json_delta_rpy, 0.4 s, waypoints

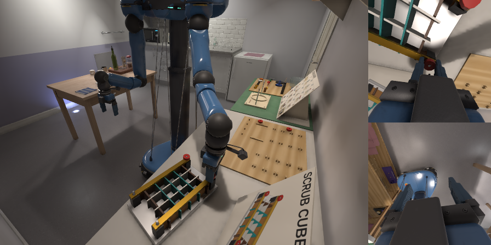R 396 -237 880, 0 0 -100, 0 -100 0, 94. L 616 516 901, -1 0 -100, -100 7 1, 29. Base. Camera 1052 610 1400, -77 -37 -53, -44 90 1

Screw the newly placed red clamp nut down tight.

{"right": {"position": {"x": 0.0, "y": 0.0, "z": -0.1}}, "left": {"position": {"x": 1.1, "y": -0.2, "z": -0.1}, "rotation": {"roll": -0.2, "pitch": -0.2, "yaw": -20.9}, "grip": 0.00}, "base": {"forward": 0.1, "left": 0.0, "turn_left": 0.0}}
